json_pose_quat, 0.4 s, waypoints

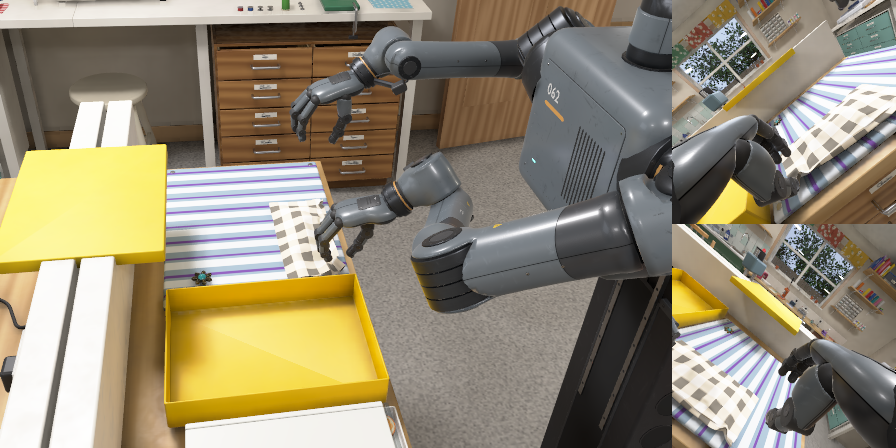R 382 -475 166, 25 2 -97, 97 8 25, 50, tips 17 14 124, 27 80 125, 6 80 124, -16 80 121. L 373 -256 50, 25 -3 -97, -96 7 -25, 30, tips 17 -24 123, 26 -70 125, 6 -70 125, -15 -71 121. Camera 597 738 834, -17 -79 -58, -98 18 4
{"right": {"position": [0.382, -0.475, 0.166], "rotation": [0.083, 0.673, 0.729, 0.092], "gripper": 0.050, "thumb": [0.017, 0.014, 0.124], "index": [0.027, 0.080, 0.125], "middle": [0.006, 0.080, 0.124], "ring": [-0.016, 0.080, 0.121]}, "left": {"position": [0.373, -0.256, 0.050], "rotation": [0.085, -0.675, 0.727, -0.096], "gripper": 0.030, "thumb": [0.017, -0.024, 0.123], "index": [0.026, -0.070, 0.125], "middle": [0.006, -0.070, 0.125], "ring": [-0.015, -0.071, 0.121]}}

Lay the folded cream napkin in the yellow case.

{"right": {"position": [0.429, -0.497, 0.210], "rotation": [0.023, 0.701, 0.712, 0.023], "gripper": 0.049, "index": [0.026, 0.080, 0.125]}, "left": {"position": [0.372, -0.241, 0.091], "rotation": [0.076, -0.608, 0.786, -0.086], "thumb": [0.017, -0.023, 0.124]}}
